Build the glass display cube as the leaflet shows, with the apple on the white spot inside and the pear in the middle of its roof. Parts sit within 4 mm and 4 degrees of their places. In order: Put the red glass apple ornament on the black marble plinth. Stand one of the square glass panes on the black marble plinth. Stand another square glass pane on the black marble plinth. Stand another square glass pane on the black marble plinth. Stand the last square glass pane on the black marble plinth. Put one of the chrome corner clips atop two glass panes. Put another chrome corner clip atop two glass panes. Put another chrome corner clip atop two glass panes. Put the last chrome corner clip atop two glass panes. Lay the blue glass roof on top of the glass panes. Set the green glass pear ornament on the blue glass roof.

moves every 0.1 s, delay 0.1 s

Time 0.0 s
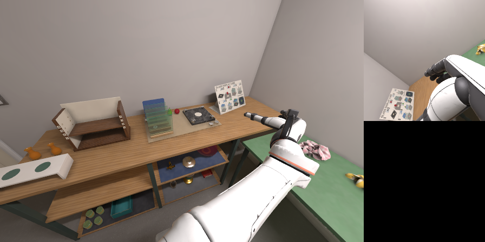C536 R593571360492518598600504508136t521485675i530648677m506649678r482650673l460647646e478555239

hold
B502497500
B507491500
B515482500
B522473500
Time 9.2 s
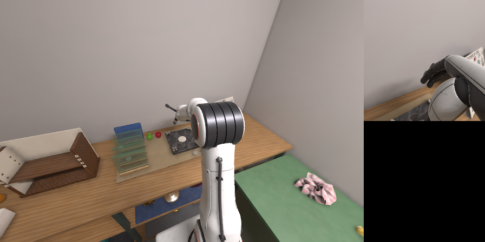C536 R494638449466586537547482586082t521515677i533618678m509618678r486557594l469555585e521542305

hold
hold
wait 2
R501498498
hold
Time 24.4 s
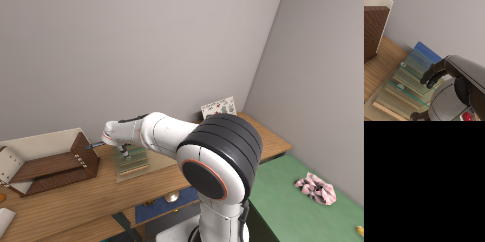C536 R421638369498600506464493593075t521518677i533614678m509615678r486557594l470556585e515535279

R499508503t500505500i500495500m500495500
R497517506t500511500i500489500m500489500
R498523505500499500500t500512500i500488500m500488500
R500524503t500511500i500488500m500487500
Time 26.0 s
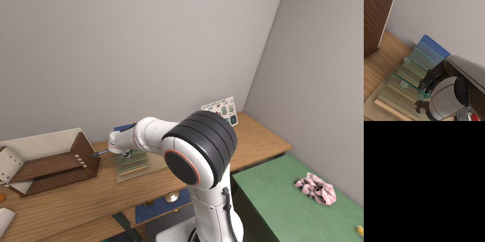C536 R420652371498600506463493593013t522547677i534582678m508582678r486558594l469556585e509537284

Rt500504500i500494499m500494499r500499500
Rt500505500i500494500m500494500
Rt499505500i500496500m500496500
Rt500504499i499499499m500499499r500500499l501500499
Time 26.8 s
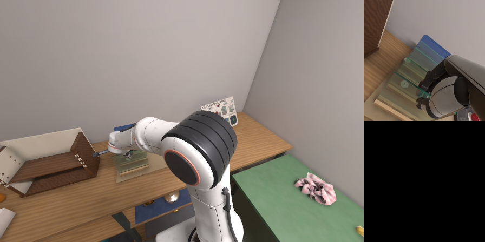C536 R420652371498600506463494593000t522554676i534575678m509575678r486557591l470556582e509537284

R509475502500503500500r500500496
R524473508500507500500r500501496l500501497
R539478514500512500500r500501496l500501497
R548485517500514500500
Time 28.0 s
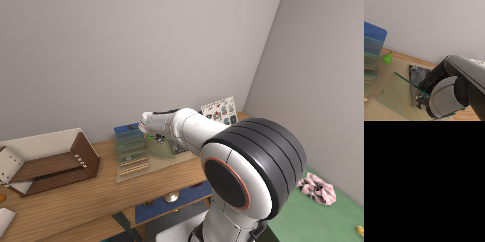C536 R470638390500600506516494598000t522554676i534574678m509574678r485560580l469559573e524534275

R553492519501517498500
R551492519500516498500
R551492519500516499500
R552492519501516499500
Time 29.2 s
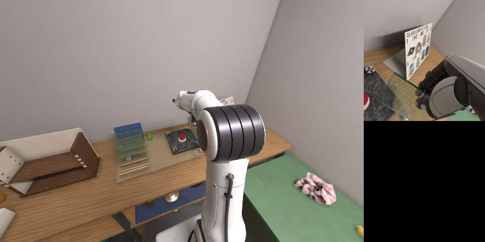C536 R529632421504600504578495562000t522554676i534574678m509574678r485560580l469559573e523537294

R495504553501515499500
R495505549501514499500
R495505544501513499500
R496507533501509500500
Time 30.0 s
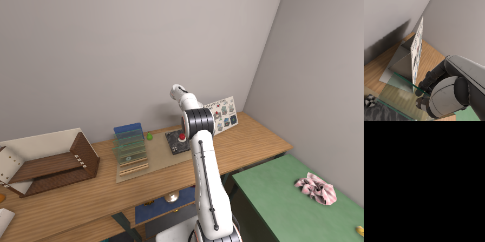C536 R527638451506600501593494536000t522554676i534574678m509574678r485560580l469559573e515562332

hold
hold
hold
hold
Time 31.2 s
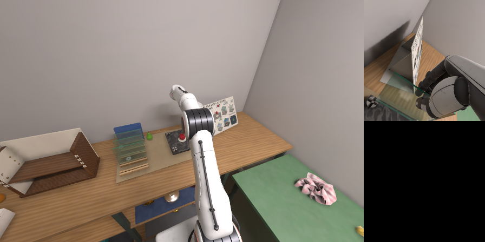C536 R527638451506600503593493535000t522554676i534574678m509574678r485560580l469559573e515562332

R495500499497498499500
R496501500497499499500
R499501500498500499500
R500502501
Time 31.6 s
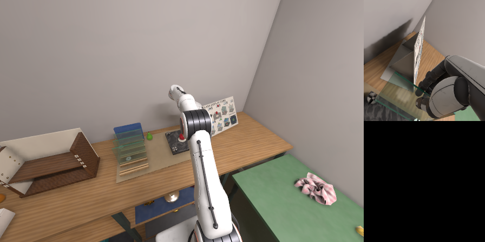C536 R525640451508600498593493537000t522554676i534574678m509574678r485560580l469559573e514564334

R500502501499500500500
R499502501
R499500503m499489494r500501499
R498501503499500500500
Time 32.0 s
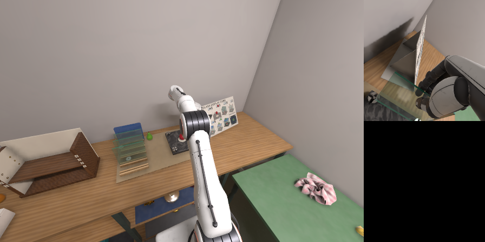C536 R525641452508600497593494537000t522554676i534574678m509574678r485560580l469559573e513566336

R499500502
hold
hold
R500499499
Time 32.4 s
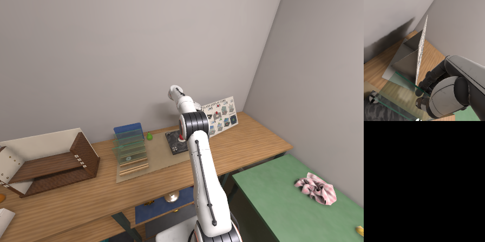C536 R524642453508600496593494537000t522554676i534574678m510574678r486561579l469559572e513568338

R501498499500500499500
R502496498499500499500
R503494497498500499500
R504493496498500499500
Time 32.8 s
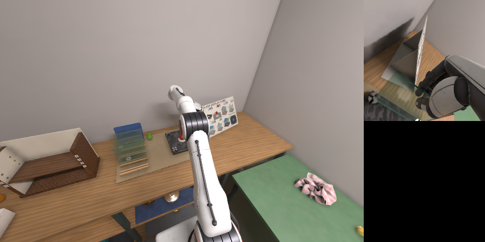C536 R525641453509599496593493537000t522554676i534574678m510574678r486561579l469559572e513568338

R503495496
R502497498499500500500
R501500499
R500502500499500499500
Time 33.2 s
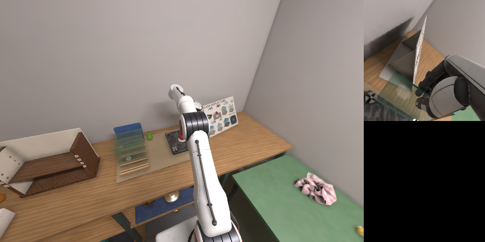C536 R526640452509599494593494537000t522553676i534574678m510574678r486561579l469559572e513568338

R499502501
R498501502499500500500
R499500503
R499500503
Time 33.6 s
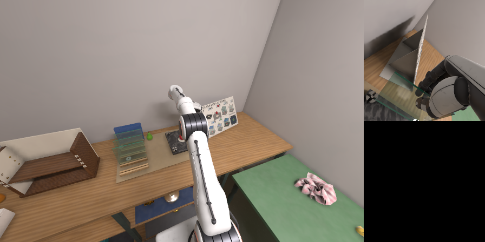C536 R525642453510599492593494537000t522553676i534574678m510574678r486561579l469559572e512571340

hold
hold
hold
hold
R500498500
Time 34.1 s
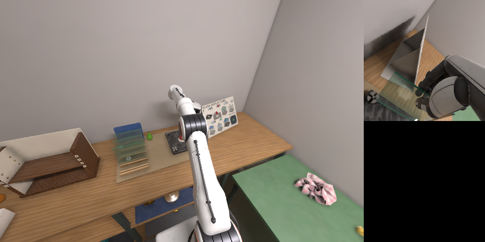C536 R525642454510599492593494537000t522553676i534574678m510574678r486561579l469559572e512573341

R499497502
R499498502
R499499499501500500500
R501499497503500501500
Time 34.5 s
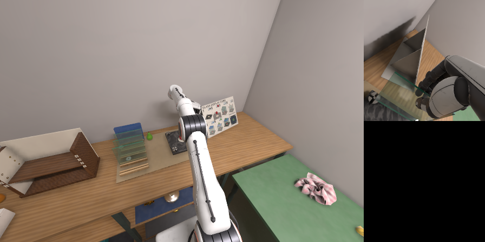C536 R525643455510599492593494537000t522553676i534574678m510574678r486561579l469559572e512574342

R502499495504500501500t503520493i497491497
R503500494504500501500
R502500493503500501500
R503500493503500501500
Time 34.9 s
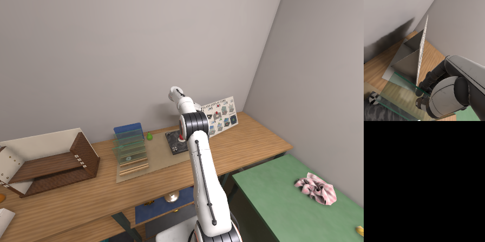C536 R525644454509600497593493537000t522553676i533574678m510574678r486561579l469559572e513569338

R503500493502500501500
R502500494501500501500
R501501495501500501500
R501502496
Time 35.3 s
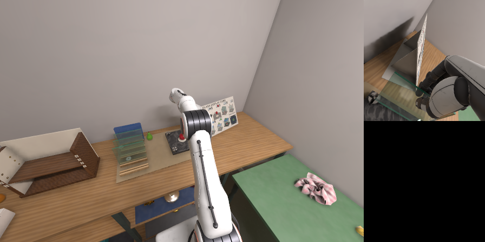C536 R526645452507600500593494537000t522553676i533574678m510574678r486561579l469559572e514564335

R501503498
R500504499
R500503499
R500503498
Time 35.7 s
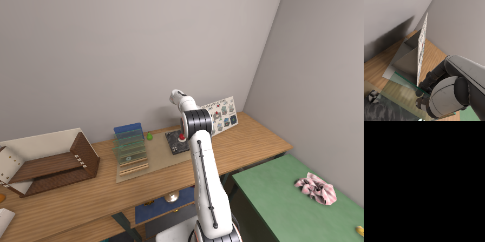C536 R526647451507600501593494537000t522554676i533574678m510574678r486561579l469559572e514564334

R501504498
R500498499
hold
hold
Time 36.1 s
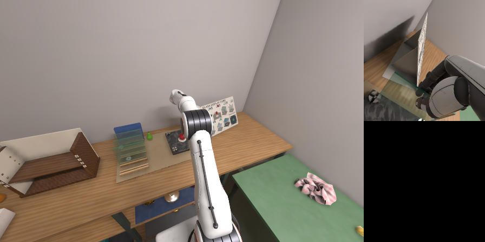C536 R526647452507600500593494537000t522553676i533574678m510574678r486561579l469559572e514564335

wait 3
R501499498t502516494i499493497m498491495
R501500498t501506498i500497499m499496498
Rt500499500i500501500m500501500
Rt500499500
R500499499t500499500i499502500m501502500
R500496499t500498500i499502500m500502500
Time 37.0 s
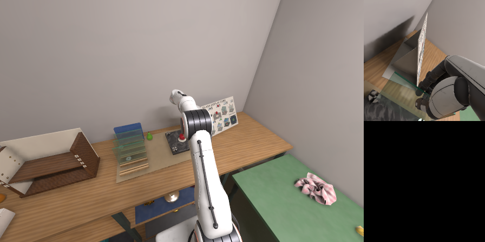C536 R526647451507600500593494537003t522552677i533576678m509576678r486561579l469559572e514564334

R500485499t500495500i500506500m500506500r500499501l500499501
R500472498t500490500i500512500m500513500r500500505l501498505
R497461497500496500500t499493500i501511500r500498505l500498504
R490457496500492500500t499497500m500507500r500498509l501498508
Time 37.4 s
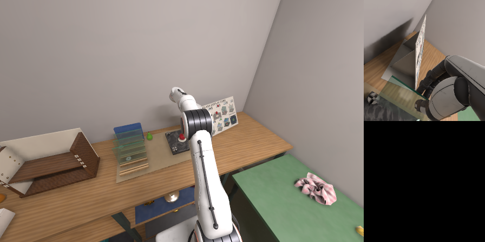C536 R526641451507600500593494537014t522546677i533582678m509582678r486560581l469558574e514563334

R474469492500487500500r500499506l500499505
R459486488500484500500r500500505l501500504
R450496486500484500500r500500503l501500502
R448498486500484500500r500500503l501500502
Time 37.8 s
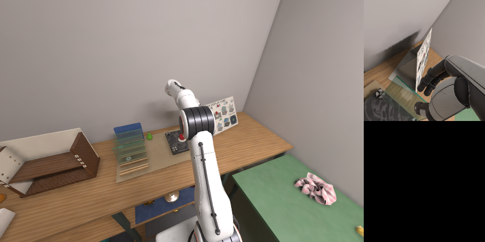C536 R515628449507600501584493553024t521543677i534589678m509589678r486558590l469556581e513556326

R447500486500483501500l500500502
R447500486500483501500r500499502l500499502
R447499485501483501500
R449499486501483501500r500499501
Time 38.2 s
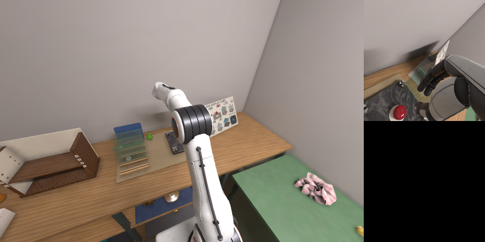C536 R492628443507600503568493573024t521543677i534589678m509589678r486558593l469556584e508551318

R448499485500483502500
R448499486500483502500
R448499486500484501500
R447500486500483501500
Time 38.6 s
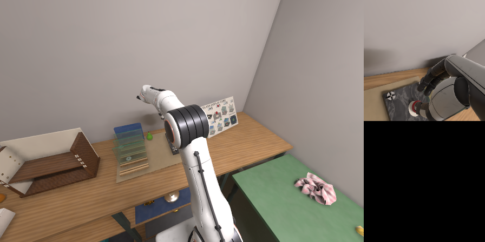C536 R469628437505600505548493587024t521543677i534589678m509589678r486557593l469555584e504549313

R447500486500483502500
R450500486500484502500
R448499486500483501500
R449499487500483501500
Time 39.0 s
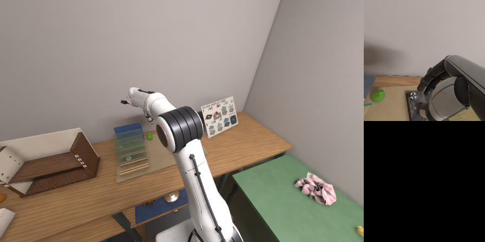C536 R446628431503600506525493597024t521543677i534589678m509589678r486557593l469555584e499549310

R449499487500483502500
R448499486500483502500
R448499486500483502500
R449501487500483502500
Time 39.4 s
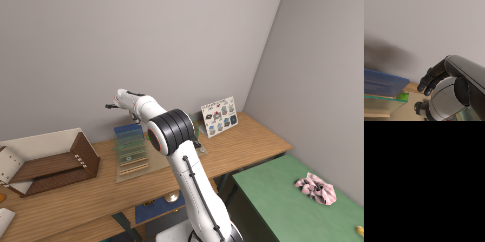C536 R423628425502600507499493600024t521543677i534589678m509589678r486557593l469555584e494551310

R454507489500483502500
R463516490500483501500
R479530495500485502500
R493540498500489502500
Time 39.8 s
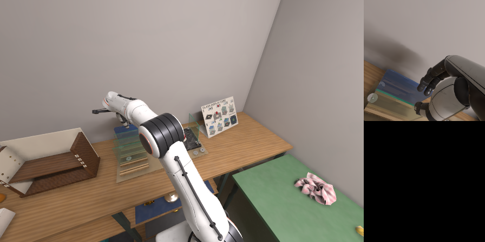C536 R403632420501600507474494596024t521543677i534589678m509589678r486557593l469555584e488556312

R502539500500494502500
R503529500500498502500
R503520500
R502514501
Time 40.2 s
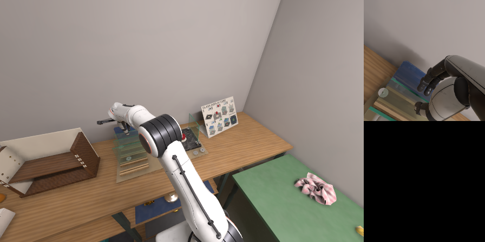C536 R400647420499600506464494593024t521543677i534589678m509589678r486557593l469555584e487558314

R502508500
R502503500
hold
hold
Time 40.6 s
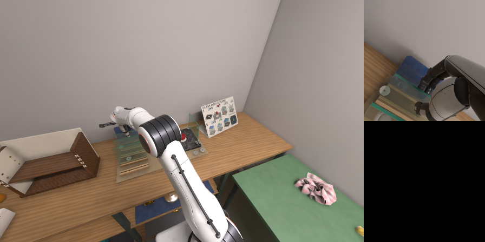C536 R400652420498600506464494593024t521543677i534589678m509589678r486557593l469555584e486558315

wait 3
R502499500
hold
hold
R502498499
hold
hold
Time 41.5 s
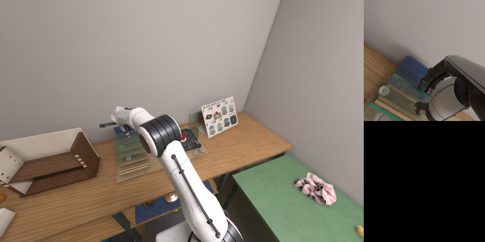C536 R401652420498600506464493593024t521543677i534589678m509589678r486557593l469555584e486558315

Rt500503500i500497500m500497500
Rt500505500i500494500m500495500
Rt500505500
Rt500505500i500494500m500495500
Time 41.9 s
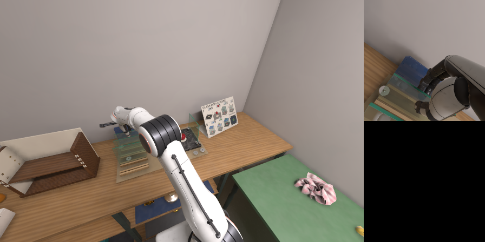C536 R401652420498600506464493593017t521547677i534585678m509585678r486557593l469555584e486558315

Rt500505500i500494500m500495500
Rt500505500i500494500m500495500
Rt500505500i500494500m500495500
Rt500505500i500494500m500495500
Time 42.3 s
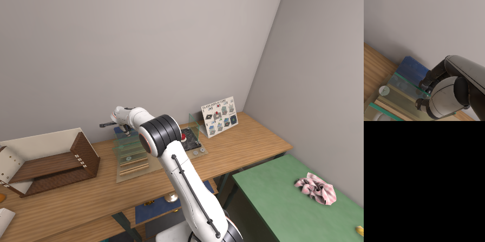C536 R401652420498600506464493593005t521552677i534578678m509580678r486557593l469555584e486558315

Rt500499500m500495500
Rt500505498i499496498m499498499
Rt501514495i498494497m499496497r500501497l501501497
Rt502523492i497492496m499494496r500500496l501501496
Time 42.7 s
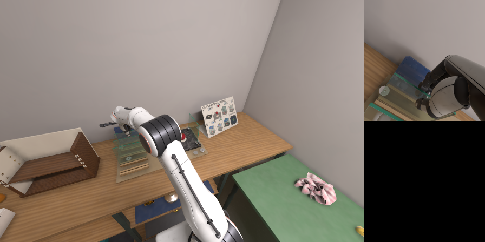C536 R401652420498600506464493593002t521552677i534575678m509576678r486557593l469555584e486558315

R502497500t502522492i497490496m499493496r500500496
R504487500i497489496m499492496r500500496l501501496
R508476502r500500496
R521472507r500501496l501501497
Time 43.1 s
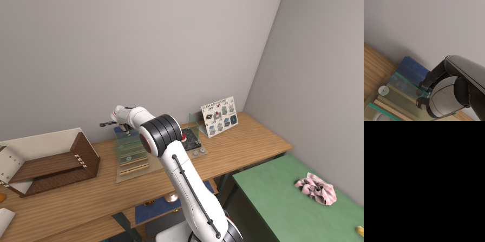C536 R402650420498600506464493593000t521555676i533576678m508576677r486557588l470557579e487558314

R536477512r500501496l500501497
R545485516
R548490518r499501496l500501497
R550493518
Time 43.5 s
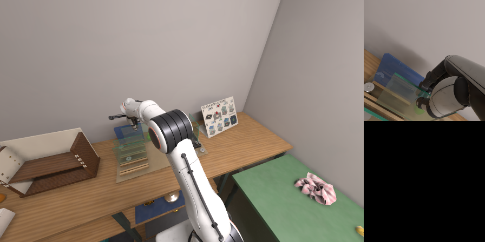C536 R416642426498600507464493593000t521555676i533575678m508576677r486558584l470558576e494553313

R551493518r499501497l500501497
R549492517
R549493517r500502498
R550492518
